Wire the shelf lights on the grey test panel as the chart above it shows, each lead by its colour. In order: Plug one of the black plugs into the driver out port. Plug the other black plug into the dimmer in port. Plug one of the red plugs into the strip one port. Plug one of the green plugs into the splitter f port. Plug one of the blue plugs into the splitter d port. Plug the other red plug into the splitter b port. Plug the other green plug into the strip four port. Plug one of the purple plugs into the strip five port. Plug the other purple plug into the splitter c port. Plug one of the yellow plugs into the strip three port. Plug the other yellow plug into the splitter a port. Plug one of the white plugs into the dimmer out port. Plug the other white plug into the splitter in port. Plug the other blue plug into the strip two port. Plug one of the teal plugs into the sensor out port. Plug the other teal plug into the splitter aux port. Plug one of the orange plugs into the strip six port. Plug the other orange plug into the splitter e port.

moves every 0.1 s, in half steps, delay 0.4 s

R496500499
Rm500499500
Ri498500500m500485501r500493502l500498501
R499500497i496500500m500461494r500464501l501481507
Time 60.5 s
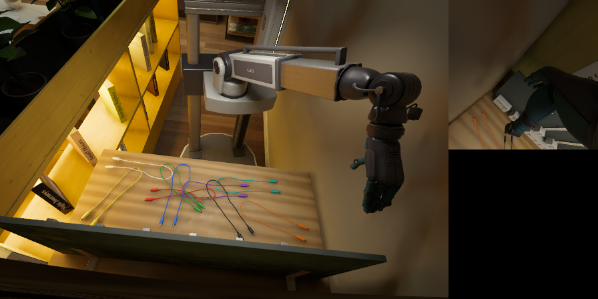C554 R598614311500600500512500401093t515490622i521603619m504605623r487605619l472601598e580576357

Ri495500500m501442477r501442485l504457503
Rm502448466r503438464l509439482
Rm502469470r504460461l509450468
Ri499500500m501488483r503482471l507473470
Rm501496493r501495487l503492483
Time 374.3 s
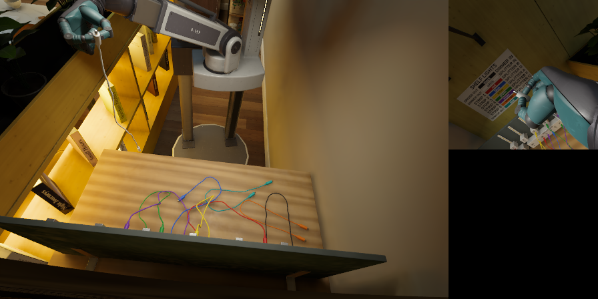C554 R442567363577515438437500422000t519537604i519558604m507532570r492528564l483531556e437575430

hold
hold
hold
hold
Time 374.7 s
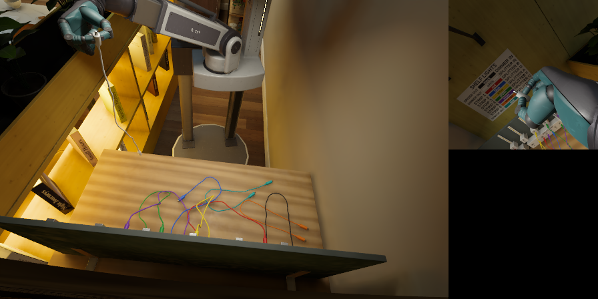C554 R442567363577515438437500422000t518537604i519558604m507532570r492528564l483531556e437575430

hold
hold
hold
hold
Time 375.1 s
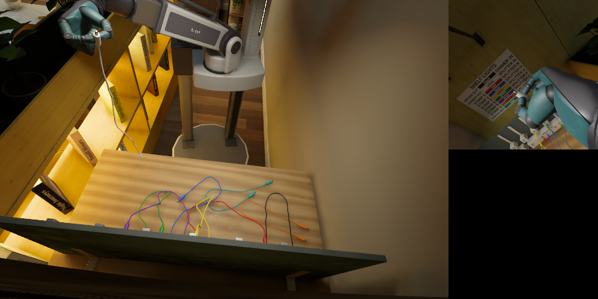C554 R442567363577515438437500422000t518538604i520558604m507532570r492528564l483531556e437575430

hold
hold
hold
hold
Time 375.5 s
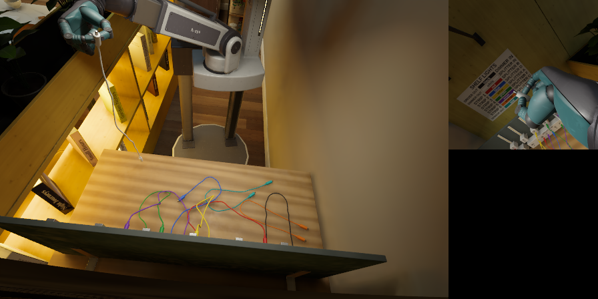C554 R442567363577515438437500422000t518538604i520558604m507532570r492528564l483531556e437575430

hold
hold
hold
hold
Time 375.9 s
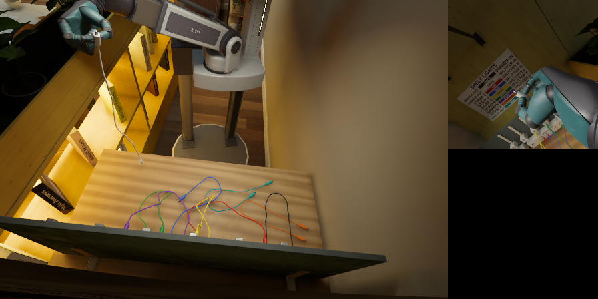C554 R442567363577515438437500422000t518538604i520558604m507532570r492528564l483531556e437575430

hold
hold
hold
hold
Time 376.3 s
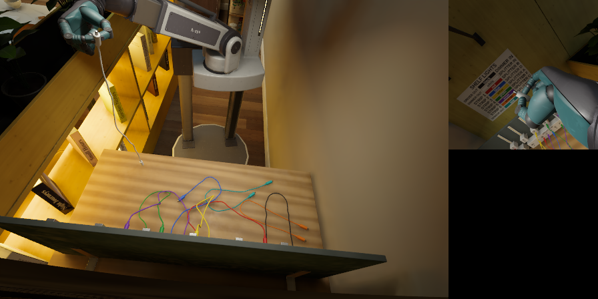C554 R442567363577515438437500422000t518538604i520558604m507532570r492528564l483531556e437575430

hold
hold
hold
hold
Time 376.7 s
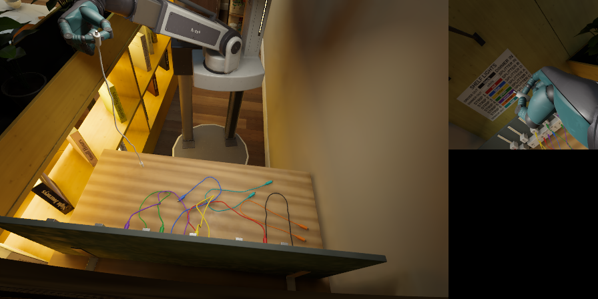C554 R442567363577515438437500422000t518538604i520558604m507532570r492528564l483531556e437575430

hold
hold
hold
hold
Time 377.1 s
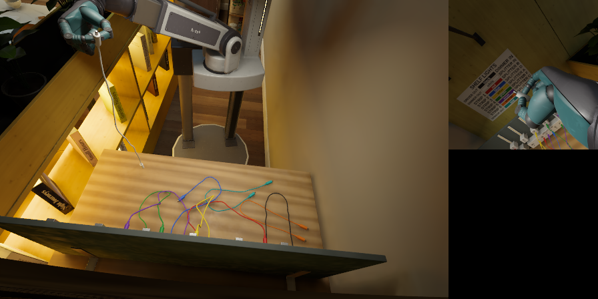C554 R442567363577515438437500422000t518538604i520558604m507532570r492528564l483531556e437575430

hold
hold
hold
hold
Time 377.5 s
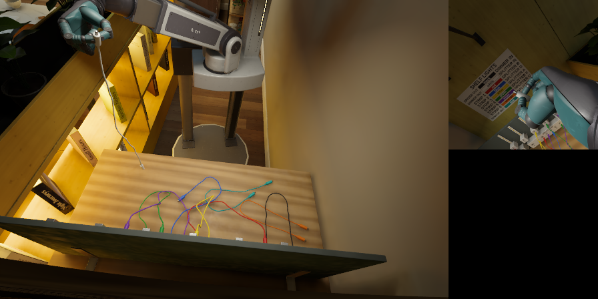C554 R442567363577515438437500422000t518538604i520558604m507532570r492528564l483531556e437575430

hold
hold
Rt502517485
hold
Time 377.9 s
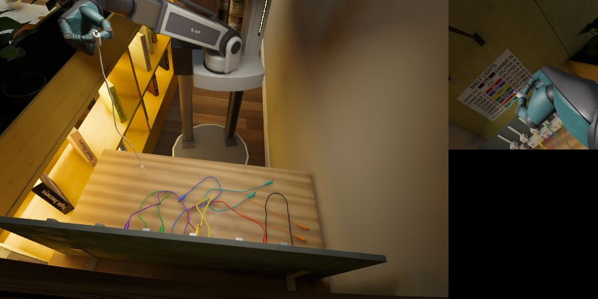C554 R442567363577515438437500422000t518538604i520558604m507532570r492528564l483531556e437575430

hold
hold
hold
hold
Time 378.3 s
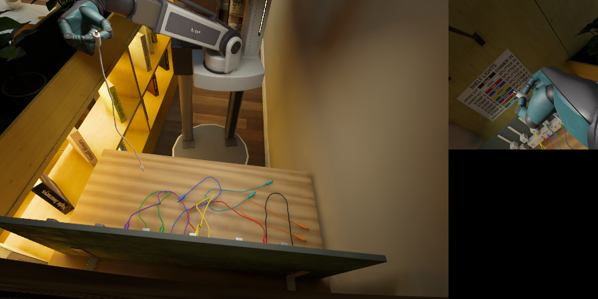C554 R442567363577515438437500422000t519538604i520558604m507532570r492528564l483531556e437575430

hold
hold
hold
hold
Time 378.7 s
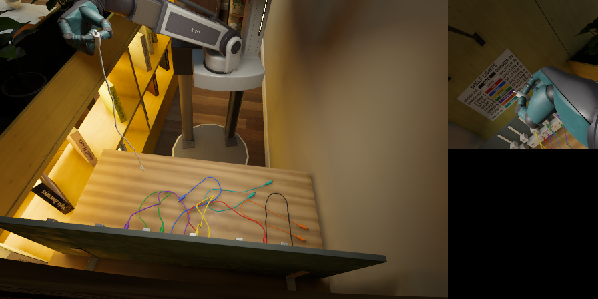C554 R442567363577515438437500422000t519538604i520558604m507532570r492528564l483531556e437575430

hold
hold
hold
hold
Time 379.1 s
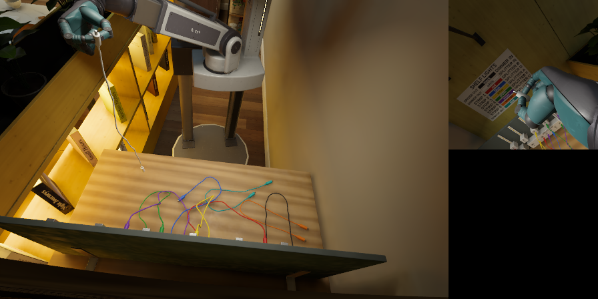C554 R442567363577515438437500422000t519538604i520558604m507532570r492528564l483531556e437575430

R502508501
R502518507501500503500
R504532512506502508500
R508544515514502515500
R512542508523502527500
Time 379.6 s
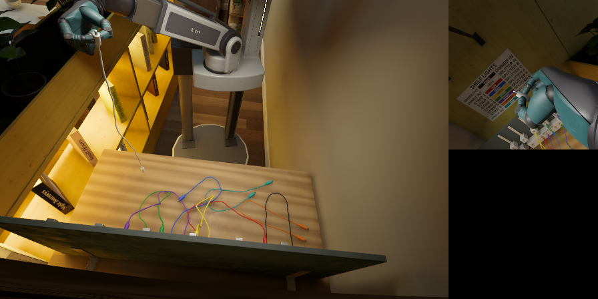C554 R442567363577515438437500422000t519538604i520558604m507532570r492528564l483531556e437575430

R515536499530504536500
R516532495533504539500
R516530495533504541500
R516530495533504539500
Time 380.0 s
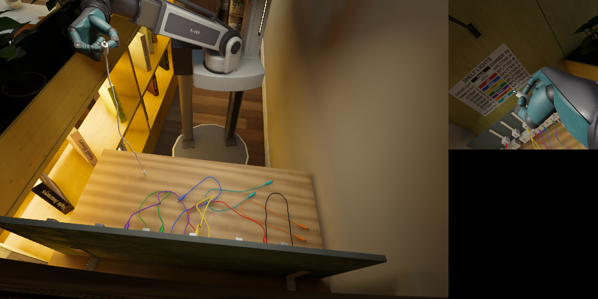C554 R443575366574526438436500423000t519538604i520558604m507532570r492528564l483531556e439578433

R519536494534504537500
R531552489526502528500
R544568483518500517500
R548574476511500510500
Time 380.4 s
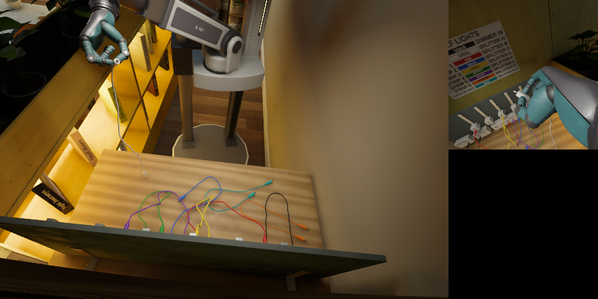C554 R446584366560560446434500425000t519538604i520558604m507532570r492528564l483531556e446572430

R547572467512500508500
R549562462514506509500
R549550460513514511500
R550538464513520511500
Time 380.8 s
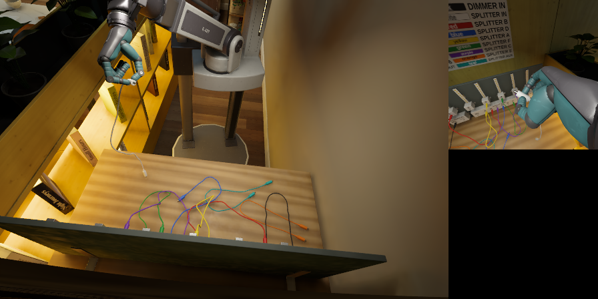C554 R453597364547578458433501426000t519538604i520558604m507532570r492528564l483531556e457572425

R549528468513524511500
R551526475513526511500
R553530482511526510500
R555534487511526510500
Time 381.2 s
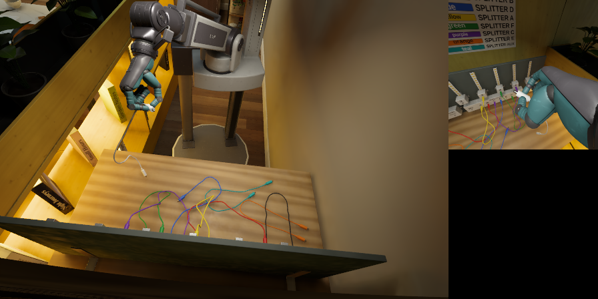C554 R463610356539584463427503431000t519538604i520558604m507532570r492528564l483531556e469581417

R556536491512528508500
R558540496513528506500
R559544501511526506500
R560548503509524505500
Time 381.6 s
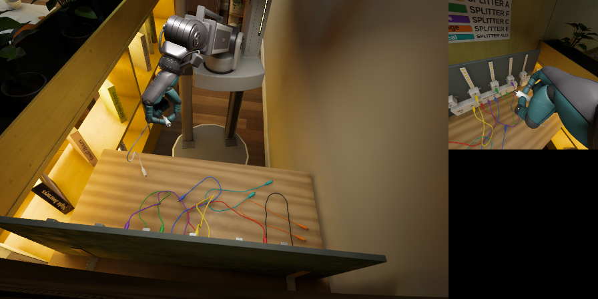C554 R474617352525590465415502447000t519538604i520558604m507532570r492528564l483531556e486583409

R559552501509522505500
R558556490507516504500
R560562480506510502500
R558566471
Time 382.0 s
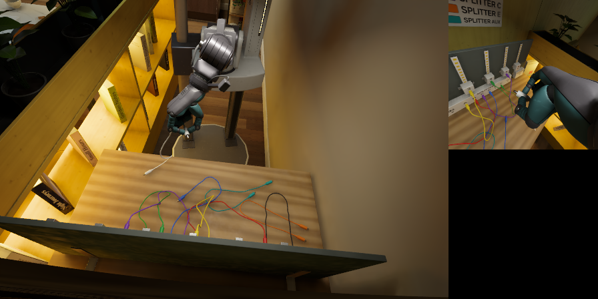C554 R486626352513594468406501466000t519538604i520558604m507532570r492528564l483531556e504589404

R556566466503502499500
R554566465501502498500
R554566465499502496500
R554568465500502494500
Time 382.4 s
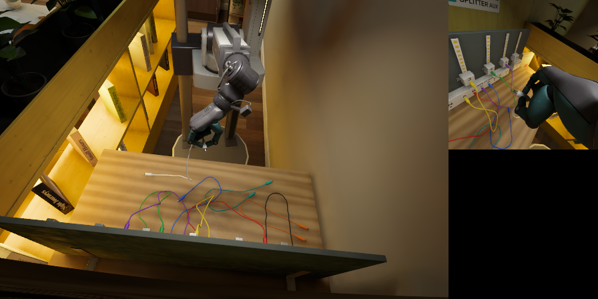C554 R500639349506595471403500477000t519538604i520558604m507532570r492528564l483531556e518598398

R554570465501504490500
R552572465501510485500
R551572467500512481500
R551572467498512480500
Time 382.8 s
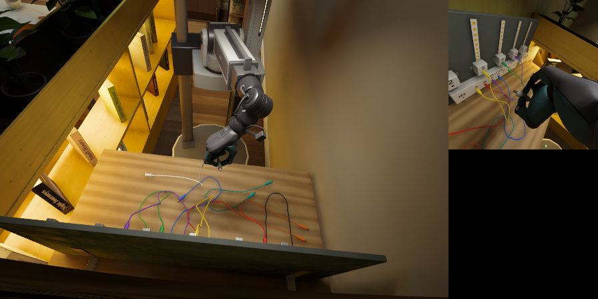C554 R512654342507595471402501479000t519538604i520558604m507532570r492528564l483531556e528610391

R551572467498512480500
R550572464498514480500
R547572461498514480500
R543572460498512480500
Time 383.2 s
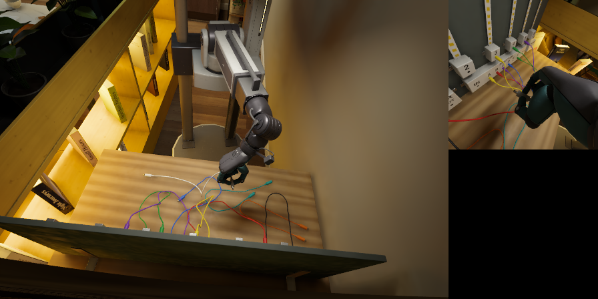C554 R524670335516594470402512486000t519538604i520558604m507532570r492528564l483531556e536621382

R542572457498512482500
R537572453497512484500
R532572450498510487500
R524566447498508489500
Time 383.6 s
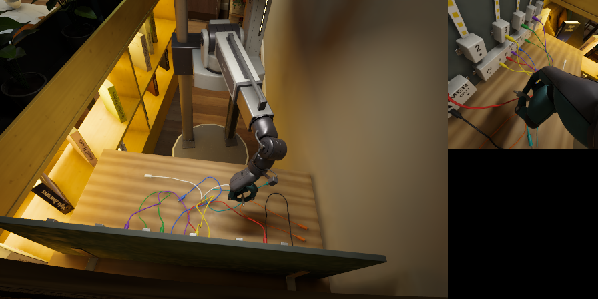C554 R536686326525591466403526496000t519538604i520558604m507532570r492528564l483531556e542632373

R519558445498508489500
R511544449t501517488i504481485
R505530455499502496500
R500516468t501516489i504482487
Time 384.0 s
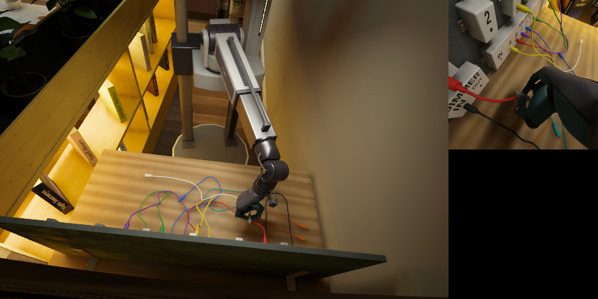C554 R544702316532587462407536504000t519538604i520558604m507532570r492528564l483531556e547645362

R498506480t501512492i503487492
R497502491t500509495i502491495
hold
hold
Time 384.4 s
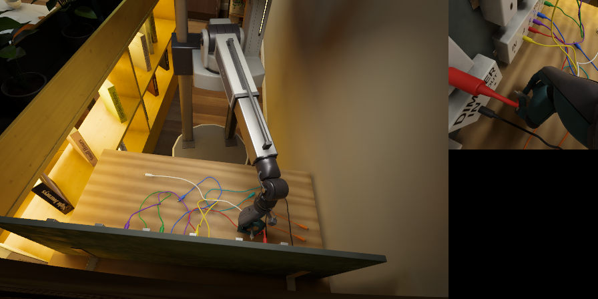C554 R547711305535585460409541507000t519537604i519557603m507532570r492528564l483531556e548654351

Ri501490494
hold
hold
hold
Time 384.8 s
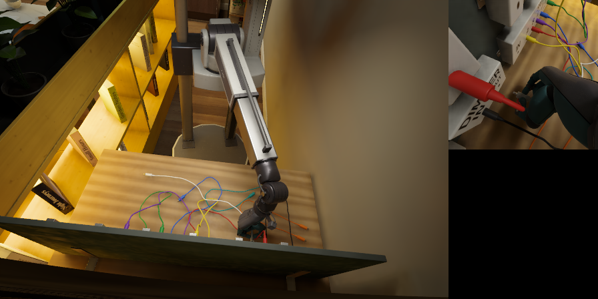C554 R546711303535585460409541506000t518537605i520558604m507532570r492528564l483531556e548655349

R498498499
hold
R498500499
hold
hold
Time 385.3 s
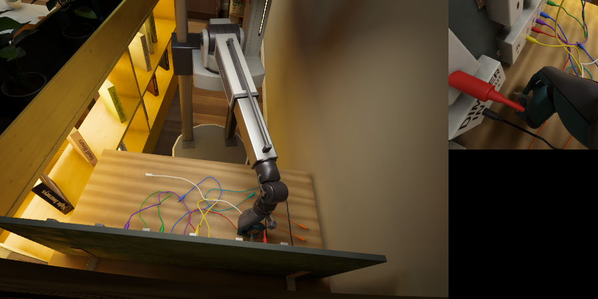C554 R546711303535585460409541506000t517536605i519557604m507532569r492528564l483531556e548655349

R497500491500502500500t501511493i502489493
R498500482500504500500
R497500478t502511493
R496500475500502500500
R496500475500502500500
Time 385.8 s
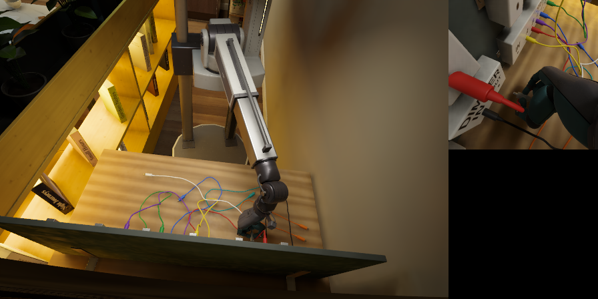C554 R546711303535585460409541506000t517536605i519557604m507532569r492528564l483531556e548655349

R497500478
R498500480
R499500483
R499500485
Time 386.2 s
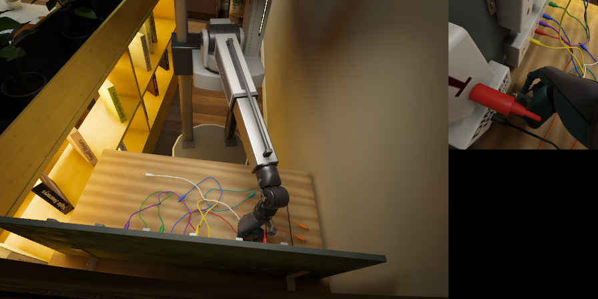C554 R546711298534585459409541508000t516536605i523556603m507532570r492528564l483531556e548655344

R498500487
Rt504513491i499489493
Rt505515490i500487492
Rt506517488i501485490
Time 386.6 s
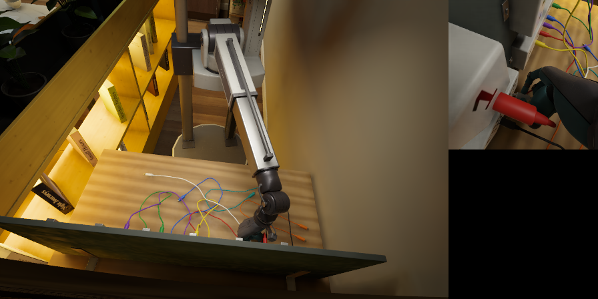C554 R545711295534585459409541509000t516537605i523556603m507532570r492528564l483531556e548655340

R498502493t506519486i503483487
Rt507521484i505481485
Rt507522483i505480484
hold
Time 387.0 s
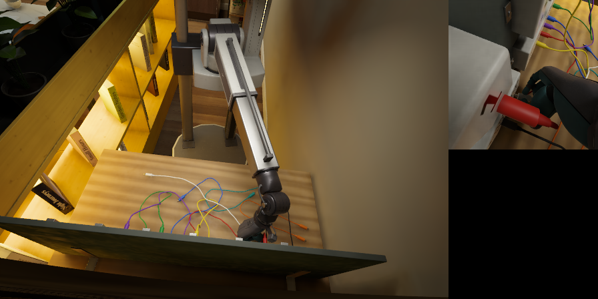C554 R545711294534585459409541509000t514537605i519557603m507532569r492528564l483531556e548655339

hold
hold
hold
R499502502t507521484i504481485
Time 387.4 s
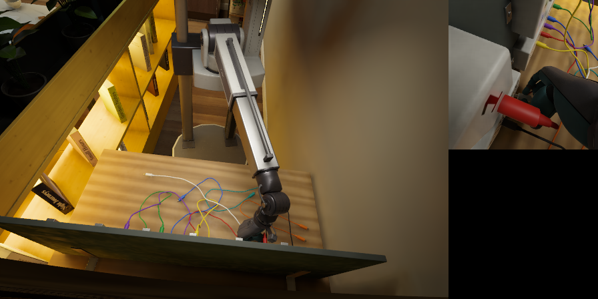C554 R545711294534585459409541508000t513537605i519556603m507532569r492528564l483531556e548655339

R500502513501500504500t507520485i504482486
R501502522502502513500
R502500526499502521500t505516489i503486490
R502498526500502525500t504512492i502489493
R502500524500502525500t503509494i501491495
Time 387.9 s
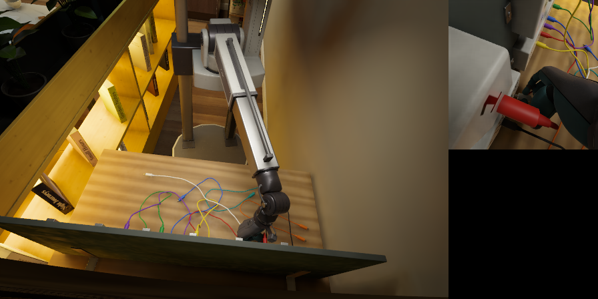C554 R545711294534585459409541508000t514537605i519556603m507532569r492528564l483531556e548655340

R501500515499502521500t503511493i502490494
R501500511501500517500t502509494i502491495
hold
hold
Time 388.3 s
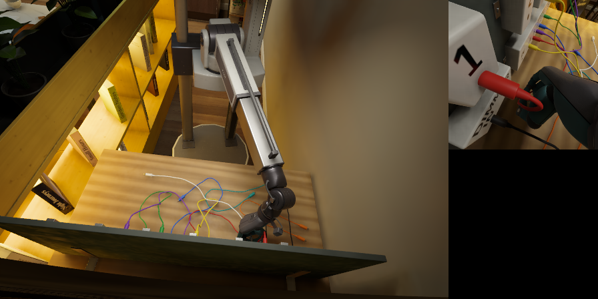C554 R545711300521588458404527510000t516537605i519557603m507532570r492528564l483531556e554656345

hold
R498500499
R499500496500502500500t503511493i501490494
R499498489502504501500
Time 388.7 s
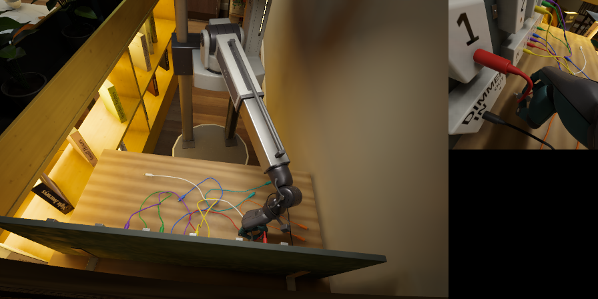C554 R545711302510590458402515510000t516536605i521557603m507532570r492528564l483531556e560658347

R499496483504506499500
R499496478504506499500
R497498478504504499500
R496500480
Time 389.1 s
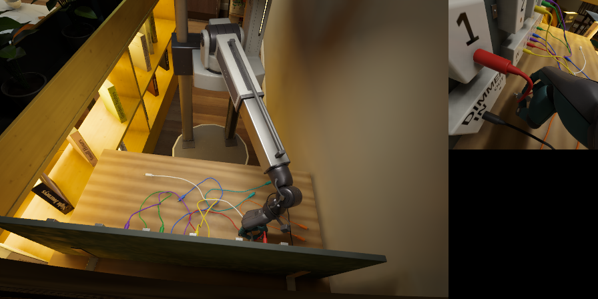C554 R545711302510590458402515510000t516536605i520557603m507532570r492528564l483531556e560658347

R498500482
R497498484
R497498484
R499500485t502513492i502489493
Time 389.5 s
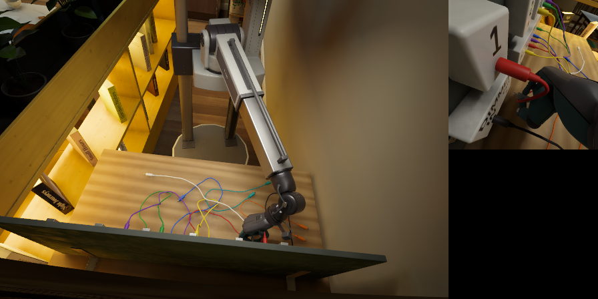C554 R545710298508592461402515515000t517536605i519557603m507532569r492528564l483531556e561657340

R498500489t503515490i503487491
Rt503517488i503485489
Rt503519487i503483488
Rt504521485i504482486
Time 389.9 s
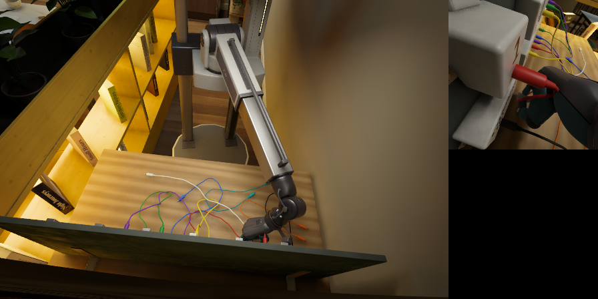C554 R545710295508592461402515515000t517536605i519557603m507532570r492528564l483531556e560657337

R497502495t505523483i505480484
Rt505526478i506477479
Rt505527477i506477478
R498500493
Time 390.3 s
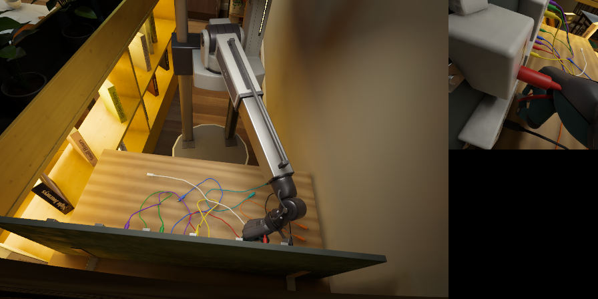C554 R545710294508591460402515514000t516537605i519557603m507532569r492528564l483531556e560657336

R497500491
R498502489
R496502486
hold
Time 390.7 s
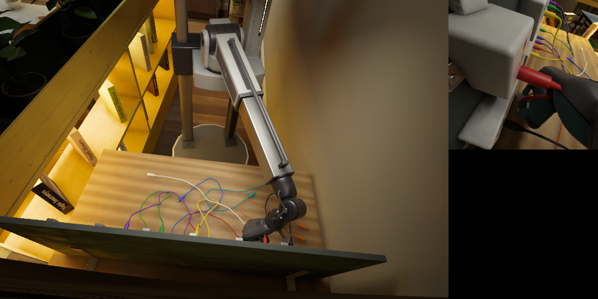C554 R545710294508591460402515514000t516537605i519556603m507532569r492528564l483531556e560658336

hold
R496504486
R497506484
R498506482
